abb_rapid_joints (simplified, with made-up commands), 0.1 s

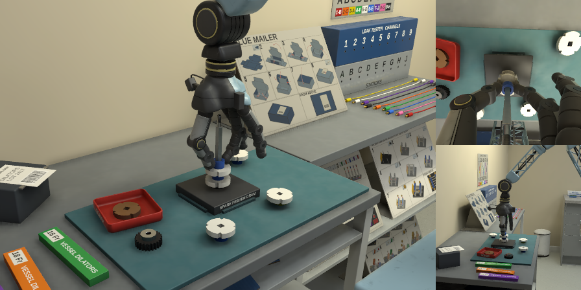R joints 2 25 6 115 -4 41 98, 638 37 99, 0 0 -100, -1 -100 0, 21, tips 0 -25 176, 30 95 175, 0 20 178, -30 95 175. Torso joints 503. Camera -60 639 505, 70 -60 -38, -65 -76 2
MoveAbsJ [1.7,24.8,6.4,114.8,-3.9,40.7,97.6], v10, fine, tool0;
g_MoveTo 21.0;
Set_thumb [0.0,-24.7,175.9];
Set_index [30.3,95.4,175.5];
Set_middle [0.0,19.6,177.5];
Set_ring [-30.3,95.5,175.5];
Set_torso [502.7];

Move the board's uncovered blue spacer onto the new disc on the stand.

MoveAbsJ [1.6,24.9,6.3,114.9,-4.0,40.5,97.8], v10, fine, tool0;
g_MoveTo 5.6;
Set_thumb [0.0,-17.6,173.9];
Set_index [30.3,95.8,175.2];
Set_middle [0.0,9.6,173.5];
Set_ring [-30.3,95.2,175.1];
